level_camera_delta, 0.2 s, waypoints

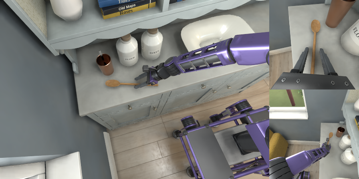R -24 718 340, -68 73 4, 6 1 100, 40. Camera 743, -4 92 39, 100 5 0

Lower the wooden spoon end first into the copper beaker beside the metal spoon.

R500505500
